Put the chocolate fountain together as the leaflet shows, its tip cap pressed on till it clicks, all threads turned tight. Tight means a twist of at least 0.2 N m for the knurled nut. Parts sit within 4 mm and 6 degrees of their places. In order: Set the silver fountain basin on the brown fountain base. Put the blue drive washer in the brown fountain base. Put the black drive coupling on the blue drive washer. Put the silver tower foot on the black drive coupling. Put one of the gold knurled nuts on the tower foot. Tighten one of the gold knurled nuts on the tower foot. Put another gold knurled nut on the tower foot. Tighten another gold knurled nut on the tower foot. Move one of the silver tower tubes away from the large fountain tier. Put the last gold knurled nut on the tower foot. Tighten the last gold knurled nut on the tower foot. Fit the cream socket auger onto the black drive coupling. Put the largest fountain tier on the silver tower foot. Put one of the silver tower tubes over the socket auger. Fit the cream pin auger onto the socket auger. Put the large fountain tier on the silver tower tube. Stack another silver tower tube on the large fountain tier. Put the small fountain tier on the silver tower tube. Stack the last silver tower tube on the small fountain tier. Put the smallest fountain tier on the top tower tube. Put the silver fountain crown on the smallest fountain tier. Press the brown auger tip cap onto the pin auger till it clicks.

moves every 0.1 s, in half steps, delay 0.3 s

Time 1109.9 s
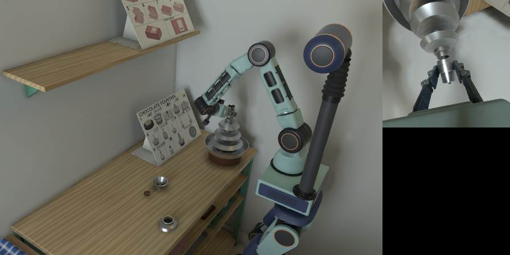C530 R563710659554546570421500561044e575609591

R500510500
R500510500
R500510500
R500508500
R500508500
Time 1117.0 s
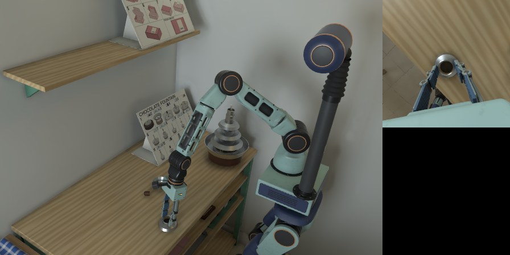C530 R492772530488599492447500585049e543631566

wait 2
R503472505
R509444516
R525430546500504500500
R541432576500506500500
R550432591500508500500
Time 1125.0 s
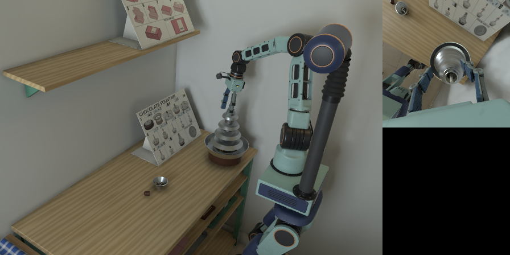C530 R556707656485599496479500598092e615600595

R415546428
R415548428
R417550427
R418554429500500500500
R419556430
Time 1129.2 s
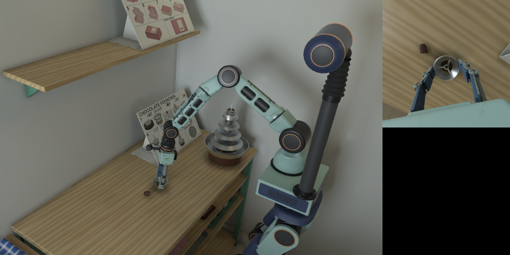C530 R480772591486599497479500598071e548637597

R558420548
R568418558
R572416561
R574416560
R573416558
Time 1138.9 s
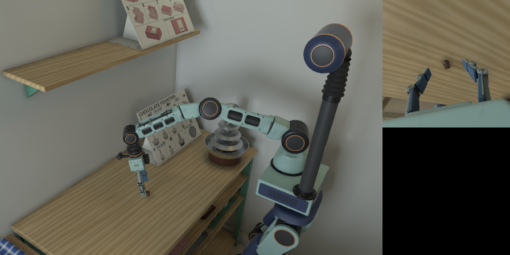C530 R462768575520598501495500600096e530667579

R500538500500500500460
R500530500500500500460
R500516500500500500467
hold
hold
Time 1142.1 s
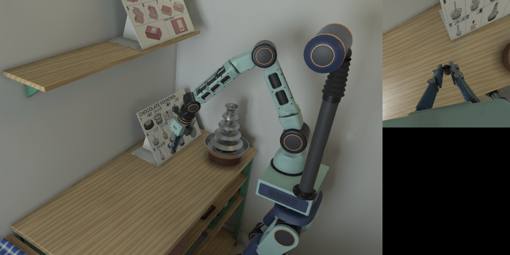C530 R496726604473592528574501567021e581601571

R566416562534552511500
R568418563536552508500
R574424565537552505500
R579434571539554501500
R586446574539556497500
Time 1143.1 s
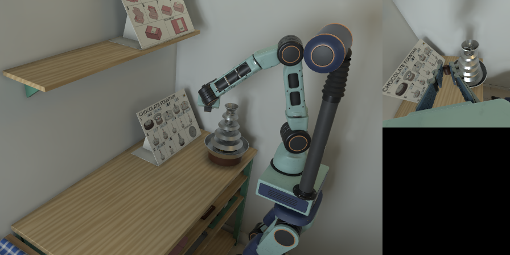C530 R539688638519550584597501478021e589597563

R570508558524536485500
R547524536515522490500
R522530515508510493500
R506518503
hold
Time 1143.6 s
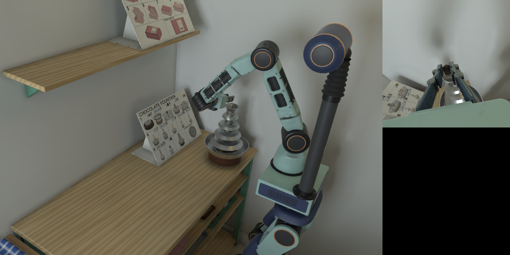C530 R560688655555525579582500443021e572605570

R500500500498500501500
hold
R498502501
R496504502498500501500
R496506502496500502500
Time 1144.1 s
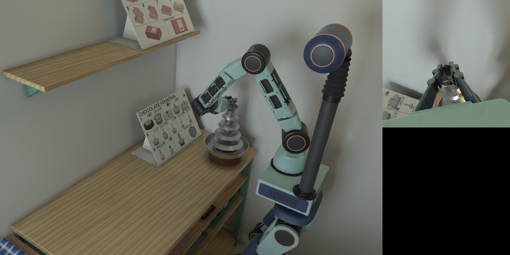C530 R563692657560521577579500439021e567609572

R498508501
R500510500
R500510500
R500510500
R500510500
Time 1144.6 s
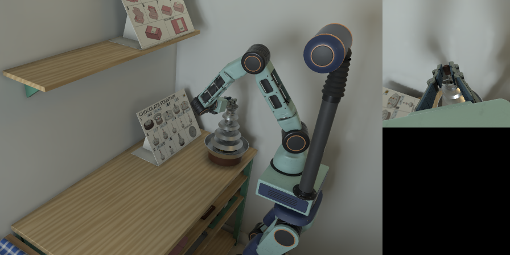C530 R562693658560523577579500439021e567609572

R500510500
R500510500
R500510500
R500510500
R500510500
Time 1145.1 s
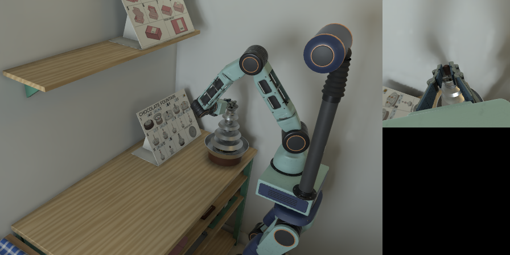C530 R562696658559523577579500439021e564610573

R500512500
R497516499
R497518499
R498500501496500502500
hold
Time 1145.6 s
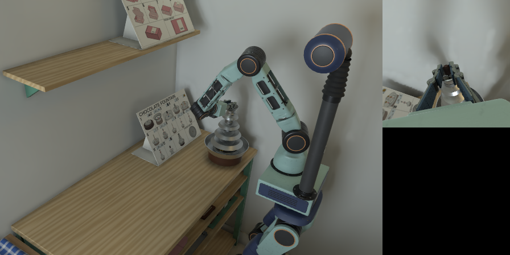C530 R562698658560521577579500439021e562612573

R501502502
hold
hold
hold
R500500500500500500500
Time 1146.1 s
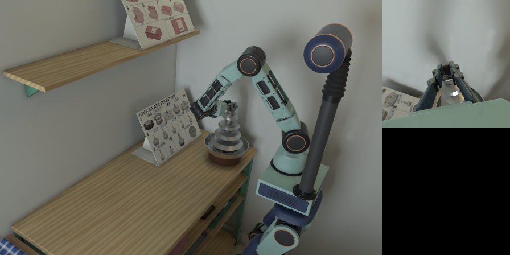C530 R562698658560522577579500439021e563612573

hold
hold
hold
R500500500500500500521
hold
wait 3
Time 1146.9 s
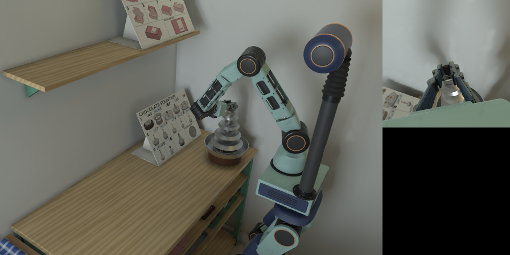C530 R562698658560522577579500439025e563612573

hold
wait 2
R498480496498500501500
R493460492
R480456472498500501500
R462462450
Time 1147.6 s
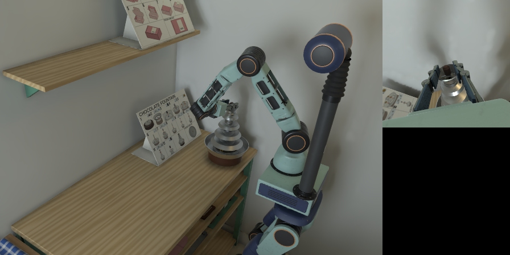C530 R562697658560522577579500439042e563612573

R453470439
R455480443
R462486450
R471490463
R485496481
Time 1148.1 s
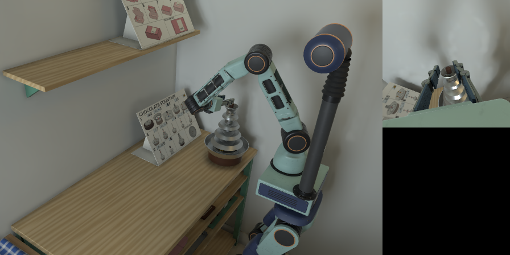C530 R554687647559523577579500439042e568607568

hold
hold
hold
hold
R500500500
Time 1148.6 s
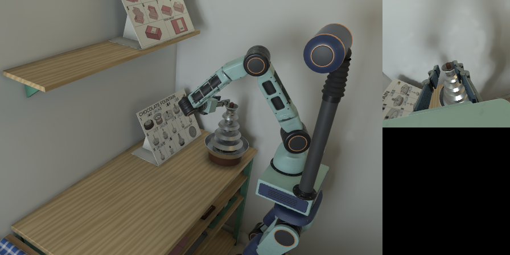C530 R549685640560523577579500439042e567608565

hold
hold
hold
hold
hold
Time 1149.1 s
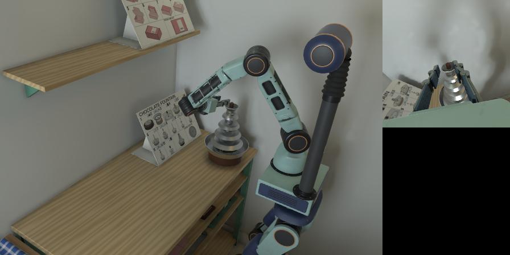C530 R549685640560523577579500439042e567608565

hold
hold
hold
hold
hold
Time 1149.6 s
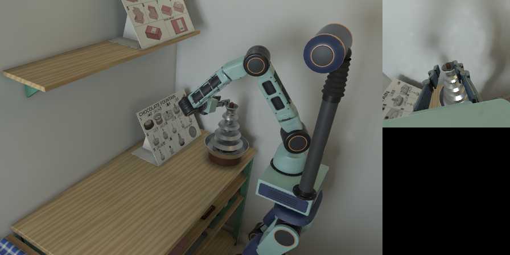C530 R549685640560523577579500439042e567608565

done
